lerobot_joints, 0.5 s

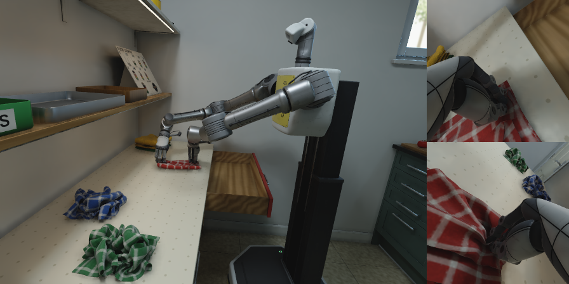R joints 46 43 -47 65 104 -63 -77, 692 -262 820, 8 10 -99, 7 99 11, 0, tips 19 51 132, 29 60 136, 6 59 136, -12 53 132. L joints 67 1 -90 74 61 -34 9, 504 -290 820, 0 -3 -100, -7 100 -3, 0, tips 18 -46 133, 24 -58 135, 6 -59 134, -11 -55 132. Torso joints 801. Base. Camera 514 1059 1313, -8 -96 -26, -100 7 7
{"right_j1.pos": 46.1, "right_j2.pos": 42.8, "right_j3.pos": -46.9, "right_j4.pos": 64.9, "right_j5.pos": 103.6, "right_j6.pos": -62.6, "right_j7.pos": -77.3, "right_grip.pos": 0, "right_thumb_x.pos": 18.9, "right_thumb_y.pos": 51.4, "right_thumb_z.pos": 131.9, "right_index_x.pos": 28.9, "right_index_y.pos": 60.4, "right_index_z.pos": 135.9, "right_middle_x.pos": 5.6, "right_middle_y.pos": 59.3, "right_middle_z.pos": 135.5, "right_ring_x.pos": -11.5, "right_ring_y.pos": 52.7, "right_ring_z.pos": 131.6, "left_j1.pos": 66.9, "left_j2.pos": 0.5, "left_j3.pos": -90.5, "left_j4.pos": 74.2, "left_j5.pos": 60.7, "left_j6.pos": -34.0, "left_j7.pos": 8.8, "left_grip.pos": 0, "left_thumb_x.pos": 17.8, "left_thumb_y.pos": -45.6, "left_thumb_z.pos": 132.8, "left_index_x.pos": 24.4, "left_index_y.pos": -57.5, "left_index_z.pos": 134.5, "left_middle_x.pos": 6.4, "left_middle_y.pos": -58.7, "left_middle_z.pos": 134.2, "left_ring_x.pos": -11.4, "left_ring_y.pos": -55.1, "left_ring_z.pos": 131.8, "t1.pos": 800.8, "forward.pos": 0.0, "left.pos": 0.0, "turn_left.pos": 0.0}

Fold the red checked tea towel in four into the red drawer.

{"right_j1.pos": 46.1, "right_j2.pos": 42.7, "right_j3.pos": -46.9, "right_j4.pos": 64.6, "right_j5.pos": 103.5, "right_j6.pos": -62.6, "right_j7.pos": -77.5, "right_grip.pos": 0, "right_thumb_x.pos": 21.9, "right_thumb_y.pos": 80.9, "right_thumb_z.pos": 115.0, "right_index_x.pos": 20.4, "right_index_y.pos": 37.6, "right_index_z.pos": 124.9, "right_middle_x.pos": 5.5, "right_middle_y.pos": 47.3, "right_middle_z.pos": 129.3, "right_ring_x.pos": -11.5, "right_ring_y.pos": 53.2, "right_ring_z.pos": 131.6, "left_j1.pos": 65.6, "left_j2.pos": 3.8, "left_j3.pos": -90.6, "left_j4.pos": 78.0, "left_j5.pos": 58.6, "left_j6.pos": -34.2, "left_j7.pos": 9.7, "left_grip.pos": 0, "left_thumb_x.pos": 16.7, "left_thumb_y.pos": -43.9, "left_thumb_z.pos": 133.9, "left_index_x.pos": 24.5, "left_index_y.pos": -58.0, "left_index_z.pos": 134.1, "left_middle_x.pos": 6.4, "left_middle_y.pos": -59.8, "left_middle_z.pos": 135.2, "left_ring_x.pos": -11.4, "left_ring_y.pos": -54.9, "left_ring_z.pos": 131.7, "t1.pos": 800.6, "forward.pos": 0.2, "left.pos": 0.1, "turn_left.pos": 0.0}
